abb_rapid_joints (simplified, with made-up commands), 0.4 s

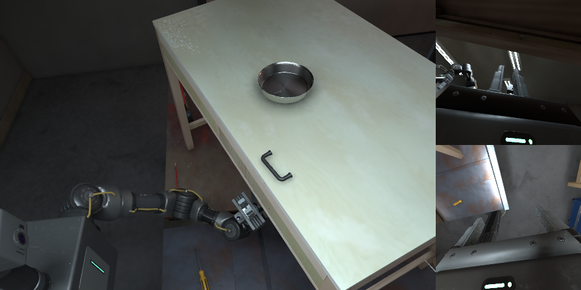R joints -13 147 30 105 -76 54 135, 417 -387 1469, 0 0 -100, 0 -100 0, 110. L joints 43 19 -47 82 55 62 -5, 554 182 1440, -14 -29 95, -48 86 19, 20. Torso joints 936. Camera 515 -239 2244, -2 63 -78, 99 -8 -9
T_ROB_R: MoveAbsJ [-12.7,146.6,29.6,105.4,-75.9,53.6,134.8], v10, fine, tool0;
T_ROB_R: g_MoveTo 110.0;
T_ROB_L: MoveAbsJ [43.2,19.2,-46.7,82.0,55.4,62.1,-4.7], v10, fine, tool0;
T_ROB_L: g_MoveTo 19.8;
Set_torso [936.4];

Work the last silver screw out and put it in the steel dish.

T_ROB_R: MoveAbsJ [-12.6,146.7,29.8,105.5,-75.9,53.7,135.1], v10, fine, tool0;
T_ROB_L: MoveAbsJ [45.6,5.8,-30.9,70.8,53.8,61.6,8.0], v200, fine, tool0;
